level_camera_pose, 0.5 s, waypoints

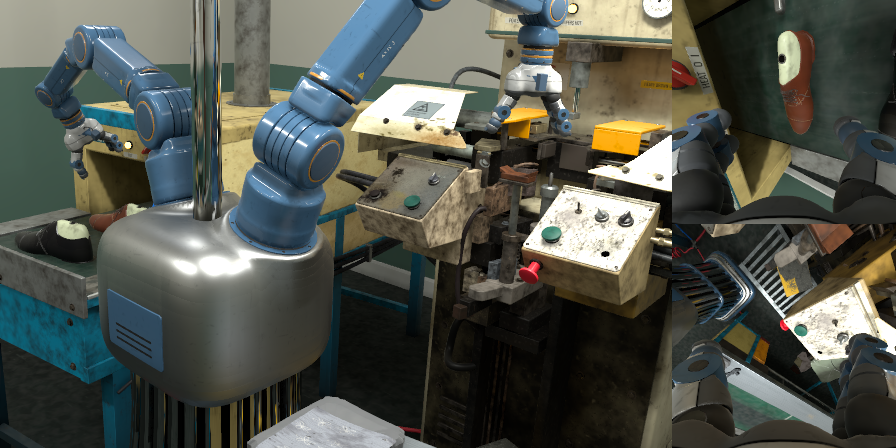R 384 183 1350, 0 100 0, 99 0 11, 115, tips 0 -72 116, 15 70 117, -15 70 117. L -637 396 1866, 35 86 36, -53 50 -69, 96, tips 0 60 116, 15 -59 117, -15 -59 117. Camera 1374, 1 29 96, 100 -4 0
R596546588500600500599500511115t500500500i500500500m500500500 L341599717535586536447550431096t500500500i500500500m500500500

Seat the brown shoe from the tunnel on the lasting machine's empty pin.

R596557588500600500599500511115 L341611717535586536447550431096
